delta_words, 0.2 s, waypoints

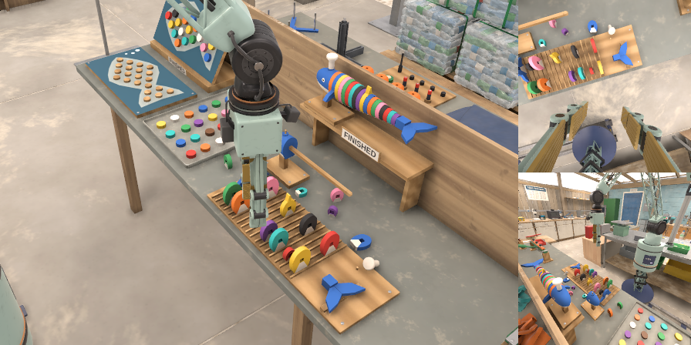R -9 756 823, 0 100 -1, 19 -1 -98, 76. Base. Camera 1027, 0 63 77, 100 0 0

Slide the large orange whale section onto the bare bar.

R left 4 down 20 away 34 tipaway 1 cw 10 B500500500
